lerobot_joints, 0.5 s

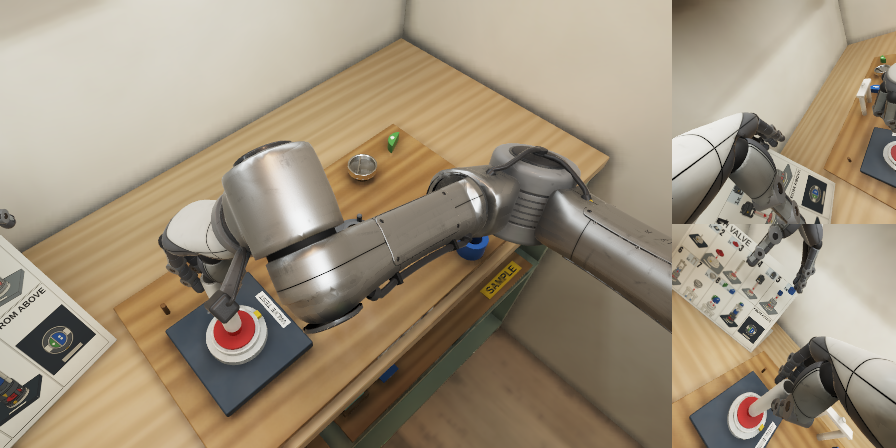R joints 70 19 -53 115 44 -98 62, 570 114 1004, 1 1 -100, 87 50 1, 18, tips 16 33 134, 26 69 135, 6 68 135, -11 47 60. L joints 60 71 -33 114 76 -81 33, 655 309 1091, 0 0 -100, -94 34 0, 104, tips 9 10 133, 25 -112 135, 6 -113 135, -11 -113 131. Torso joints 654. Base. Camera 257 125 1491, 52 -29 -80, -52 -86 -2
{"right_j1.pos": 70.3, "right_j2.pos": 19.3, "right_j3.pos": -52.9, "right_j4.pos": 115.4, "right_j5.pos": 44.3, "right_j6.pos": -98.4, "right_j7.pos": 62.0, "right_grip.pos": 18, "right_thumb_x.pos": 15.8, "right_thumb_y.pos": 33.5, "right_thumb_z.pos": 133.7, "right_index_x.pos": 25.9, "right_index_y.pos": 68.7, "right_index_z.pos": 135.4, "right_middle_x.pos": 5.6, "right_middle_y.pos": 67.6, "right_middle_z.pos": 135.2, "right_ring_x.pos": -10.7, "right_ring_y.pos": 46.9, "right_ring_z.pos": 60.2, "left_j1.pos": 59.8, "left_j2.pos": 71.0, "left_j3.pos": -32.6, "left_j4.pos": 113.9, "left_j5.pos": 76.2, "left_j6.pos": -81.0, "left_j7.pos": 33.0, "left_grip.pos": 100, "left_thumb_x.pos": 8.8, "left_thumb_y.pos": 9.9, "left_thumb_z.pos": 133.1, "left_index_x.pos": 24.9, "left_index_y.pos": -112.5, "left_index_z.pos": 134.8, "left_middle_x.pos": 6.5, "left_middle_y.pos": -112.6, "left_middle_z.pos": 135.3, "left_ring_x.pos": -11.4, "left_ring_y.pos": -113.3, "left_ring_z.pos": 131.3, "t1.pos": 654.5, "forward.pos": 0.0, "left.pos": 0.0, "turn_left.pos": 0.0}

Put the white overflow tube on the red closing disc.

{"right_j1.pos": 70.3, "right_j2.pos": 19.3, "right_j3.pos": -52.9, "right_j4.pos": 115.4, "right_j5.pos": 44.3, "right_j6.pos": -98.4, "right_j7.pos": 62.0, "right_grip.pos": 31, "right_thumb_x.pos": 14.8, "right_thumb_y.pos": 27.2, "right_thumb_z.pos": 133.8, "right_index_x.pos": 25.7, "right_index_y.pos": 76.1, "right_index_z.pos": 135.4, "right_middle_x.pos": 6.1, "right_middle_y.pos": 75.0, "right_middle_z.pos": 135.3, "right_ring_x.pos": -10.7, "right_ring_y.pos": 43.8, "right_ring_z.pos": 67.0, "left_j1.pos": 59.8, "left_j2.pos": 71.0, "left_j3.pos": -32.6, "left_j4.pos": 113.9, "left_j5.pos": 76.2, "left_j6.pos": -81.0, "left_j7.pos": 33.0, "left_grip.pos": 100, "left_thumb_x.pos": 8.8, "left_thumb_y.pos": 9.9, "left_thumb_z.pos": 133.1, "left_index_x.pos": 24.9, "left_index_y.pos": -112.5, "left_index_z.pos": 134.8, "left_middle_x.pos": 6.5, "left_middle_y.pos": -112.6, "left_middle_z.pos": 135.3, "left_ring_x.pos": -11.4, "left_ring_y.pos": -113.3, "left_ring_z.pos": 131.3, "t1.pos": 654.5, "forward.pos": 0.2, "left.pos": 0.0, "turn_left.pos": 0.0}
